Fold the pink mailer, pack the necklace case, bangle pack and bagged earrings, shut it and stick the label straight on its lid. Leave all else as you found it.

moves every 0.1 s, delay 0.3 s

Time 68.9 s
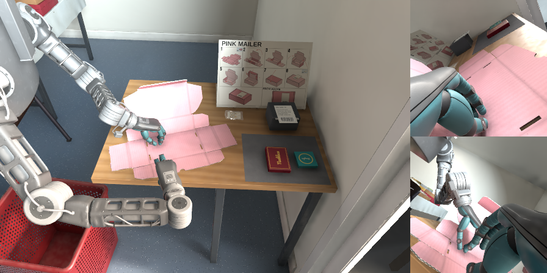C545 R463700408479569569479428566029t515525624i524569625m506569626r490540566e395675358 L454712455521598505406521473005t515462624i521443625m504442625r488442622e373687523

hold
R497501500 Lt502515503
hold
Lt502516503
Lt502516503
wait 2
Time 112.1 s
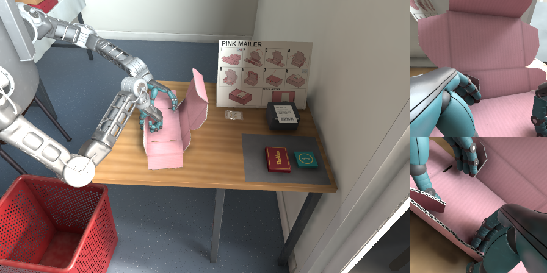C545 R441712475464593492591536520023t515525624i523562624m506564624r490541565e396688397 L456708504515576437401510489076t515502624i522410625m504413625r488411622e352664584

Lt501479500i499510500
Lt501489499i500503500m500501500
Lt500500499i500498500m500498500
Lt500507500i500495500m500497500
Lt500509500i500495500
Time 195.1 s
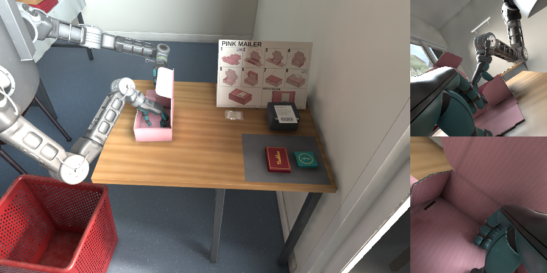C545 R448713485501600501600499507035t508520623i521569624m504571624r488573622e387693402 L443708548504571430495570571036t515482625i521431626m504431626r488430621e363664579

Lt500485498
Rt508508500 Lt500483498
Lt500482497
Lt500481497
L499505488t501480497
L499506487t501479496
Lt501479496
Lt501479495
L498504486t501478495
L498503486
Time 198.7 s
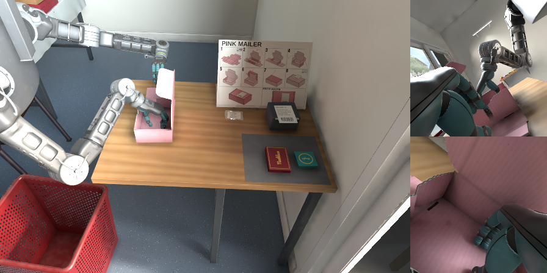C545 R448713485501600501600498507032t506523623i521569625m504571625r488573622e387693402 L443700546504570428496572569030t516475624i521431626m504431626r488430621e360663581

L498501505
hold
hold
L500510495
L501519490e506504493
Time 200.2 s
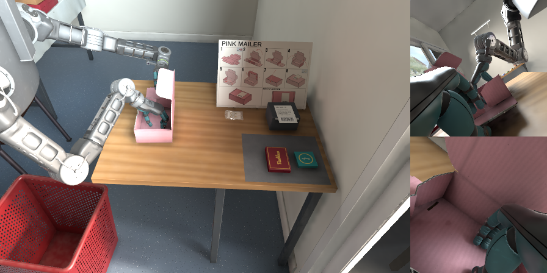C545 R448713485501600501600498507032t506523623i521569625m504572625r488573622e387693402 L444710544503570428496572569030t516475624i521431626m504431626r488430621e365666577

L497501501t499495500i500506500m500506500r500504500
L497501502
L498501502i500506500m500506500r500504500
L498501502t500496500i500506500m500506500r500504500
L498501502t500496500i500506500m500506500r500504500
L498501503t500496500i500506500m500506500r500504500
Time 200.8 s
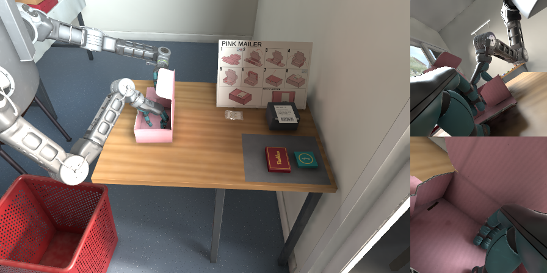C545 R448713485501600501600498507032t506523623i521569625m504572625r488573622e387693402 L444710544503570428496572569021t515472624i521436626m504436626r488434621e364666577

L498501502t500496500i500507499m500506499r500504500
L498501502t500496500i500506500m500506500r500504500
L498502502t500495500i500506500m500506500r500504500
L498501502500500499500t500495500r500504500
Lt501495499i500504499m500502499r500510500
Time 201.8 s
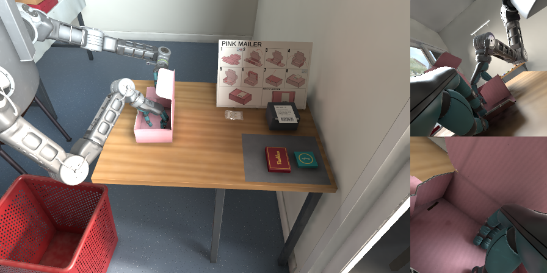C545 R448713485501600501600498507032t506523623i521569625m504572625r488573622e387693402 L444710545504569428497572569001t515463624i521448626m504448626r487450622e365666576

L498500501r500504498
L497497499i498517492
L497494497501500501500
L498493495503500501500
L498493493505500501500
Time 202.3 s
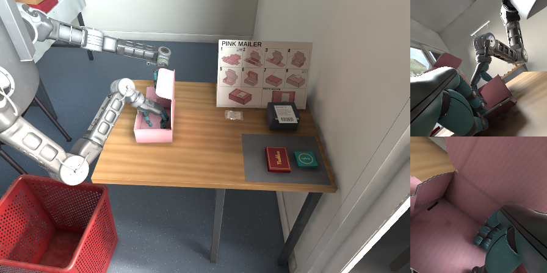C545 R448713485501600501600499507032t506523623i521569625m504572625r488573622e387693402 L444709545504569428497572569000t515463624i522449626m505449625r487450621e364666577

L498493491507500500500
L498494490509500500500
L498495489511500501500
L498495488511500501500e495489511
L498496487511500500500
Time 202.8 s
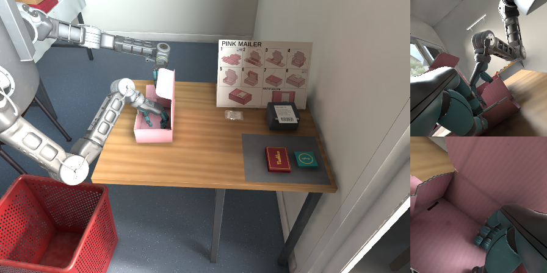C545 R448713485501600501600498507032t506523623i521569625m504572625r488573622e387693402 L444705542504576435497565576000t515462624i519450625m505449625r487450622e361664581

L498498487511500500500m500507496r502505498
L498499486511500501500
L498501486511500501500
L498502485511500501500
L498503486510499501500
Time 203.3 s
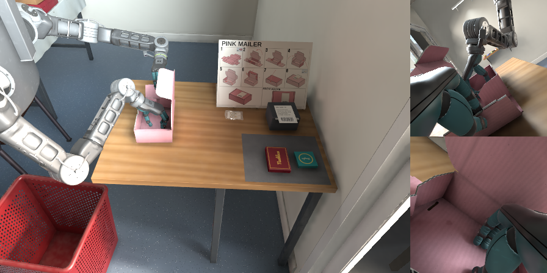C545 R448713485501600501600498507032t506523623i521569625m504572625r488573622e387693402 L445703538503588453497547588000t515461623i519450625m505449625r488449622e359658585

hold
Lt503476490m500508496r500507497
hold
hold
L498501499500500500500r502508496
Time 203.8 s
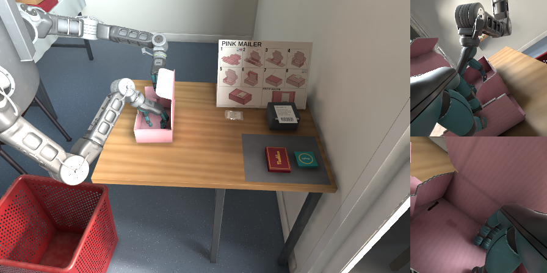C545 R448713485501600501600499507032t506523623i521569625m504572625r488573622e387693402 L445702534502594465496535593000t515461623i519449625m504449625r487448622e359656586

hold
hold
hold
L498501500500500500500
hold
hold
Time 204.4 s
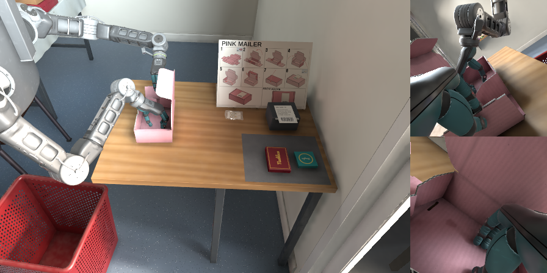C545 R448713485501600501600499507032t506523623i521569625m504572625r488573622e387693402 L445702534502594465496535594000t514461623i519449625m504449625r488449622e359656586

hold
Lt502479492i501514494m501507497r501506497
Lt501491497i501506498m500503499r500503499
Lt500501500i499499500m500499500r500499500
Lt499502500i495497500m500497500r500497500
Lt500504500i498494500m500495500r500496500
Lt500514500i499482499m500484499r500481501
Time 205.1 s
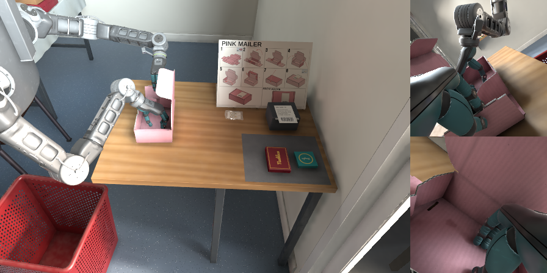C545 R448713485501600501600499507032t506523623i521569625m504572625r488573622e387693402 L445702534502594465497535594000t515462624i523449626m504449626r487448622e359656587

Lt501529499i500471500m500472500r501477500
Lt501542497i500468500m500470500r500466499
Lt502542495i501473500m500473500r500474499
Lt501526496m500483499
Lt500501501i502493500r500492499
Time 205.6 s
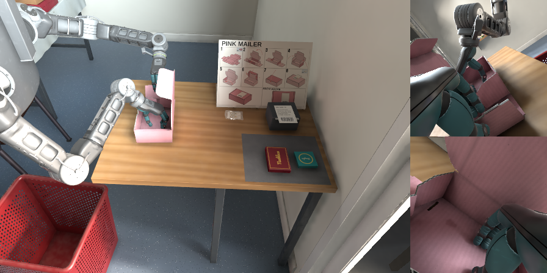C545 R448713485501600501600499507032t506523623i521569625m504572625r488573622e387693402 L445702534502594465496535594043t515484624i519426626m504427626r488428623e359656586

Lt499488504i501498500
Lt499487503m500499500
hold
Lt500495501
Lt500496501
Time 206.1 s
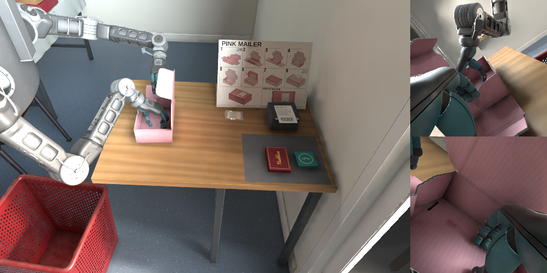C545 R448713485501600501600499507032t506523623i521569625m504572625r488573622e387693402 L445702534502594465496535594090t515510623i521405626m504405625r487405622e359656586

hold
L498504503494500501500
L497508508486500501500
L496509512482500500500
L497507513482499499500t500501500
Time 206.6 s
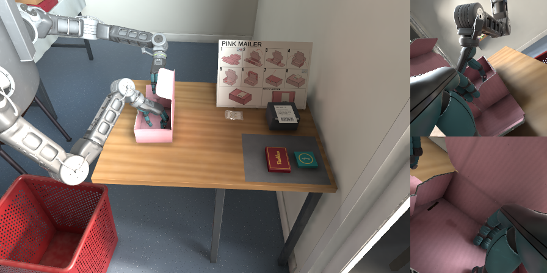C545 R448713485501600501600499507032t506523623i521569625m504572625r488573622e387693402 L445702534502593465496535593082t515501625i521405626m504405625r487404622e359656586

L498505511484499500500
L497504508486500500500
L497503502490501500500
L498503496494500500500
L499502491496500500500
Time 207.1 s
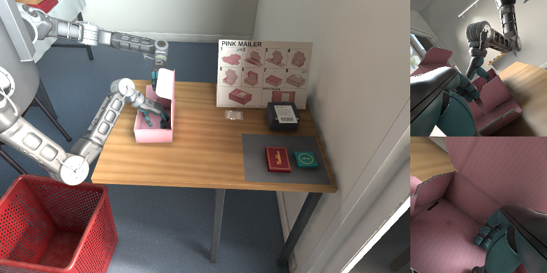C545 R448713485501600501600498507032t506523623i521569625m504572625r488573622e387693402 L444705539503580441496560580081t515501625i521405626m504405625r487404622e359662583

L498502488
L498502487498500500500t500501499
L498502487
L498502487498500501500
L498502487498500501500t500502500e501501498
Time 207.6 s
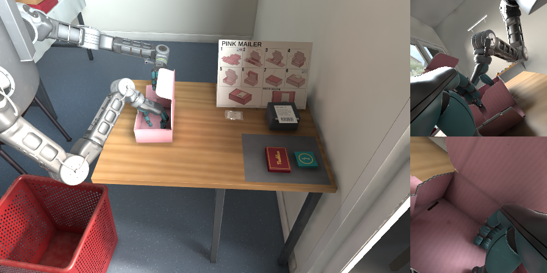C545 R448713485501600501600499507032t506523623i521569625m504572625r488573622e387693402 L444705536504573432497569573081t515501625i521405626m504405625r487404622e360666580

L498496488497500500500
L498489488496500500500t500503500
L498482490494500500500
L498479492493500500500t500498500
L498479492491500500500t500495501
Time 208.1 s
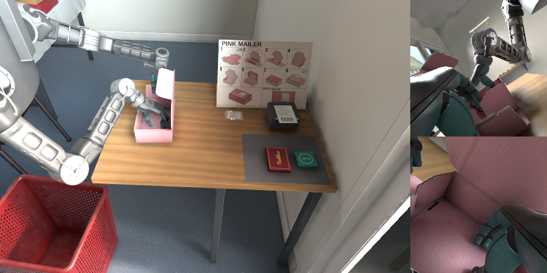C545 R448713485501600501600498507032t506523623i521569625m504572625r488573622e387693402 L444704529504570429497571570084t515503624i521405626m504405625r487404622e360667579

L498480489488500500500t500493501e498511492
L498481487486500500500t500493501e498517487
L498483484486500500500t500492501e499520483
L499487483486500500500t500492501e500521480
L498490482486500499500t500494501e500521478
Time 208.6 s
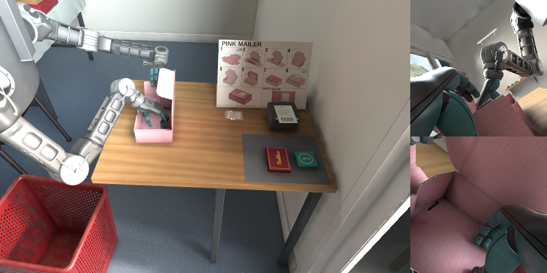C545 R448713485501600501600498507032t506523623i521569625m504572625r488573622e387693402 L445692525504559419497581559087t515506623i521405626m504405625r487404622e358670577

L498494484487500500500e500519479
L498496487489500500500t499499501e501515481
L498500497497500500500e500508490
L498506509507500500500t499500500e500499502
L498511517514500500500t500501500
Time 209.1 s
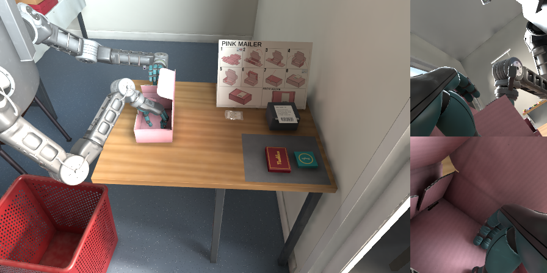C545 R448713485501600501600498507032t506523623i521569625m504572625r488573622e387693402 L445686517505539408498592539079t515498625i521405626m504405625r487404622e358679567

L498516519516500501500t500503500
L498520516516500501500t500504499
L498521513514500500500t500503499
L498518504504500500500t500502499
L498514494492500500500
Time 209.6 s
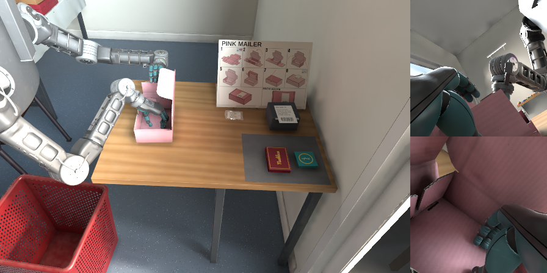C545 R448713485501600501600498507032t506523623i521569625m504572625r488573622e387693402 L445691523504554416497584554080t515500625i521405626m504405625r487404622e358676571

L498503488487500500500
L498492488489500500500
L498487490491500500500
L498489489490500500500t501499501
L499492488488500500500t501498501
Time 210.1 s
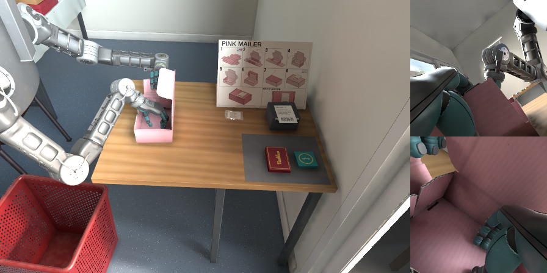C545 R448713485501600501600498507032t506523623i521569625m504572625r488573622e387693402 L445696522505551414498586551083t515503624i521405626m504405625r487404622e359679567

L499495489487500500500t501497501
L498498491488500500500t501496501e503506489
L498500493490500500500
L498501496494500500500
Lt500496500
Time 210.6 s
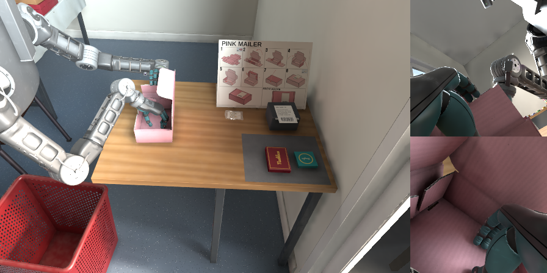C545 R448713485501600501600498507032t506523623i521569625m504572625r488573622e387693402 L445691516505533406499594533084t515503624i521405626m504405625r487404622e359683562

hold
hold
L498504500502500500500t500495500i500502500m500504500r500504500
L499508501504500500500t500487500i500511500m500512500r500512500
L499509501505500500500m500512500r500512500
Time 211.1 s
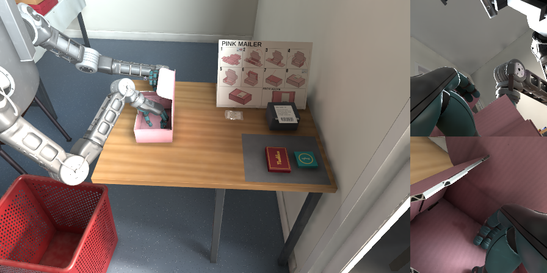C545 R448713485501600501600498507032t506523623i521569625m504572625r488573622e387693402 L445690515505526404499597526082t515502624i521405626m504405625r487404622e360683560

L498508500504500500500t500488500i500510500m500512500r500512500
L498507500504500500500t500489500i500511500m500512500r500512500
L498507500504500501500t500489500i500511500m500511500r500510500
L498505501503500501500t500491500i500505500m500505500r500505500
L498504501503500500500t500497500i500505500m500503500r500503500
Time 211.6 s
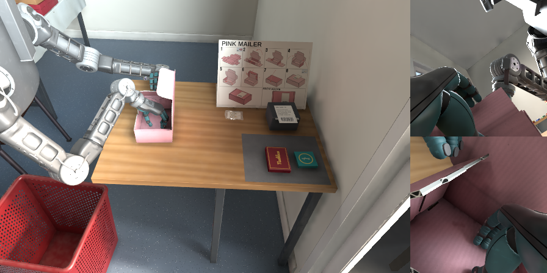C545 R448713485501600501600498507032t506523623i521569625m504572625r488573622e387693402 L445694515505533406499594533053t515487624i521419626m504421625r487420622e360683561

L498503501504500500500t500497500
L498503501504500500500
Lt500492499i500506499m500503500
L498502500501500500500t501487497i500507498m500505499
L498502500t501491498i500505499m500504499
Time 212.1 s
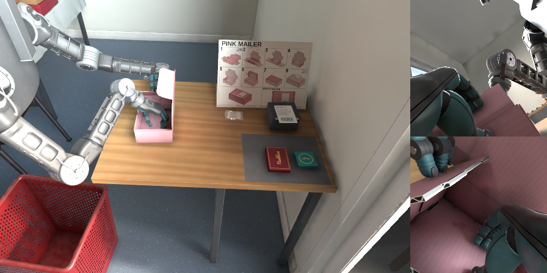C545 R448713485501600501600498507032t506523623i521569625m504572625r488573622e387693402 L445696516505539408498592539039t515480625i521428626m504427625r487427622e360682562

Lt500496500i500500499m500501500
Lt500502501i500497501
Lt500503501m500498501
Lt500504501i500497501m500498500
L498501499501500500500t500504500
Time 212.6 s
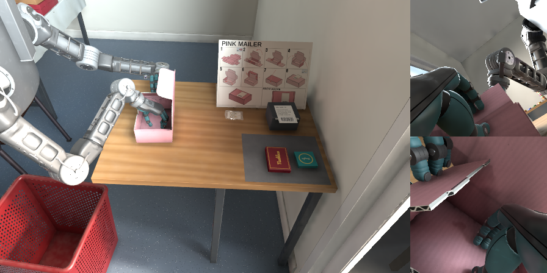C545 R448713485501600501600498507032t506523623i521569625m504572625r488573622e387693402 L445697516505540409499591540024t516471623i521433624m504431625r487427622e360682563

L498500499505500501500
L498499498510500501500t500503500i500499500
L498500498513500500500t500503501i500498500m500499501
L498501497514500500500
L498502497512500500500m500499501
Lm500499500
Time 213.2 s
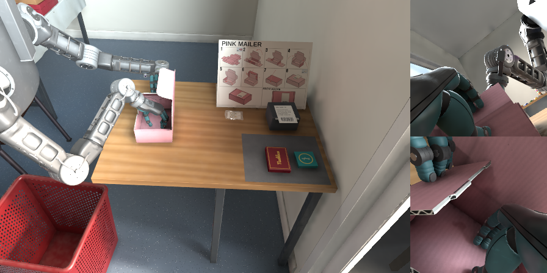C545 R448713485501600501600498507032t506523623i521569625m504572625r488573622e387693402 L445697515504549413498587549033t515477624i521429625m504429625r487427622e359680566

hold
R498501500500500500500 L498501500
hold
Rt505498501
hold
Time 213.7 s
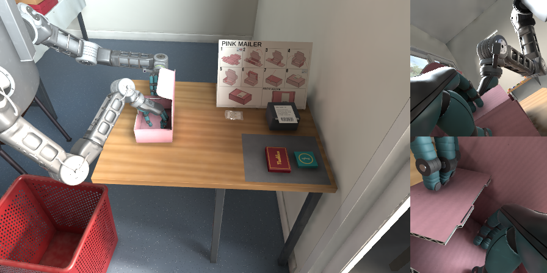C545 R448713485501600501600498507032t506523623i521569625m504572625r488573622e387693402 L445697515504560420498580560036t515479625i521427625m504428625r487427622e358679568

hold
Ri500501500
hold
R500508501500500500500t502499500 L500502498503500500500
R501516504501500501500 L501503496508500501500m500501501
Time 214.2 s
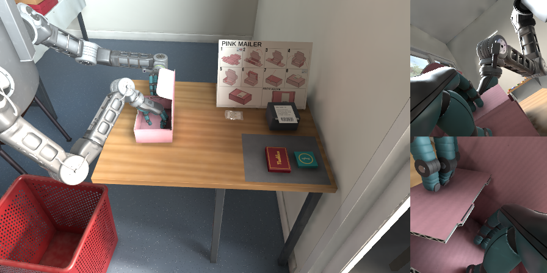C545 R448713485501600501600499507034t514522624i521571626m504572625r488573622e387693403 L445697515504560420498580560037t515479625i521427625m504427625r487427622e358679568

R501518504 L501504495513500501500
R499518501t506502501 L500505495516500500500
Rt508504501i501502500 L499505495519500500500m500501500
Rt509506501m500502501 L498504494521500501500
Rt510507501i501503501 L498503494522500501500
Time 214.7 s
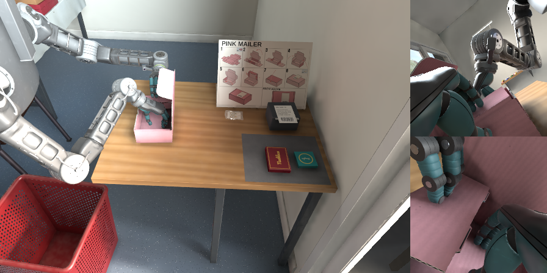C545 R449713486500600503600500507039t510517624i520570625m504571625r488573622e387693404 L446699513504572430497570572037t515479625i521427625m504427626r487427622e359676571

Rt511508501i501504501 L498504495521500501500
Rt512509501m499503502 L498504496520500501500
Rt513510500m499503501 L498505496519501500500m500502499e510486506
Rt514510500m499503501 L498506496519500500500
Rt515511499i500503500 L498507497519500501500i500501500
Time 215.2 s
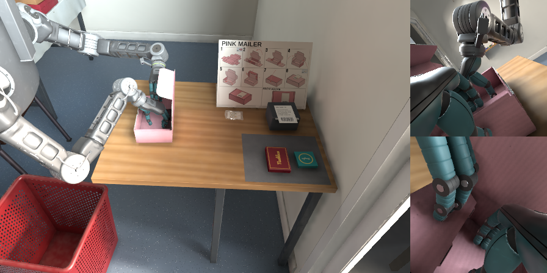C545 R449713486499600503600500507039t510517624i521571625m504571625r488573622e387693404 L446701512502591458496542591037t515479625i521427625m504427626r487427622e361671575

Rm500503501 L498508498518500501500
Rt516512499m500503501 L498510498516500500500m499500500
Rt517512499 L498513499512500500500
Rt517513499 L499514500508500500500
Rt518513499i499501501 L499511501504500500500i500499500m500500501
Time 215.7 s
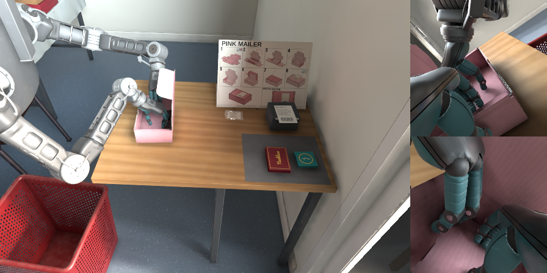C545 R449713486499600503600501508039t511518624i522573625m504572625r488573622e387693404 L446704511500599490496510599036t515479625i521428625m504428625r487427622e366665576

Rt518514498
Rt519514498
Rt516513497 Lm501500500
Rm500503502
Rt499500500m500504502 Li500501500
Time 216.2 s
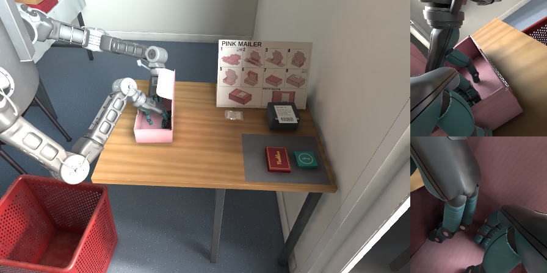C545 R449713486500600503600499508031t523526624i521572625m504572625r488573622e387693404 L446709511500600500495500600037t515479625i521427625m503427626r487427622e368665575

Rt496497502 L498501501m500501500
Rt493494502 L498501501501500500500t500494500i501500500r500505500
R495517499t492492503i501505501m501505503 L498502501504500500500i501500500
Rt490489503m501505503 L498503501506500500500t500494500i500499500r500505500
Rt488487503i502505501 L498503502t500494500i499500500r500499500
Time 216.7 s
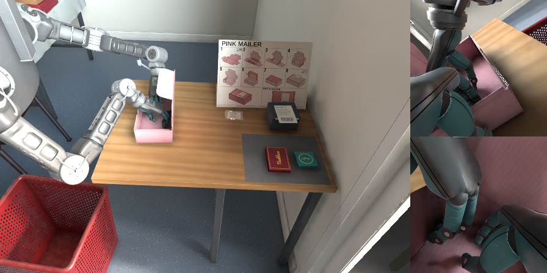C545 R449713486503600504600497507024t528532622i520570625m503571625r488573622e387693403 L446709511500600500495500600036t515478625i521427625m504427626r487428622e368665575

Rt486485503i501505501m501506503 L498503503t500498499i499501500r500501500
Rt485484502 L497503503t500487496i500508499m500505499r500503499
Rt486482502 L497503503t502478492i500515497m500509497r500505499
R494518496t483481501m501507502 L498503503t503473489i500518495m500512496r501506498
Rt484481501 L498503503500500501500r501506498
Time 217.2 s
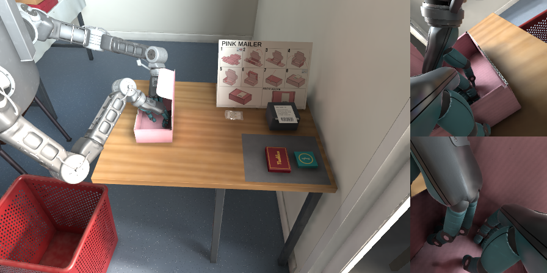C545 R450713487502600504600497506027t524530623i521573626m504571625r488573622e387693404 L446710512501600505496495600029t515470624i521427625m504427626r487430622e369664575

Rt484481501 Lt502478491i499516495m501510497r501507498
Rt487482500i501501499 L497501500
Rm500507502 Lt502481493i499515496m501509497
Rt490483500 Li499515496m500509497r500505499
Ri499498500 Lt502481493m500510497
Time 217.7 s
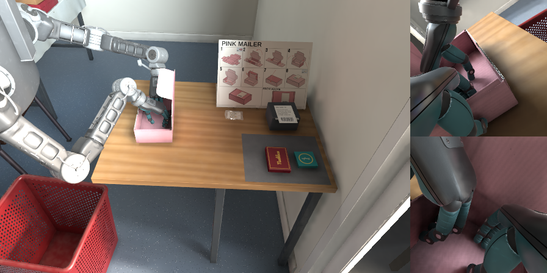C545 R450713487502600504600498506035t514523624i521574626m504572625r488573622e387693404 L446710513500600505496495600016t516463622i521432624m504432624r488433621e369664575

Rt491483501
Rm500507503 Lt502480492i500516495r500506499
Rt492482501
hold
Rt493482500 Lm500510497r500506498
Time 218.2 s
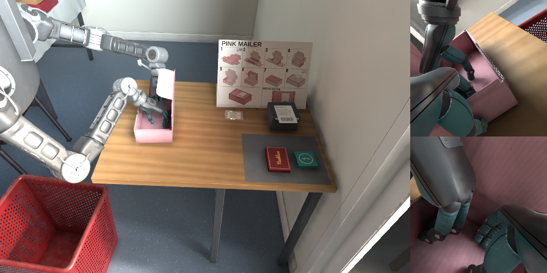C545 R450713487501600504600499506035t513523624i521573625m504572625r488573622e387693404 L446710513500600505496495600014t516462622i521433625m504433625r488434621e369664575

Rt493481500
Rt494481500 L496502498
hold
Rt495481500
Rt495481500m500508502
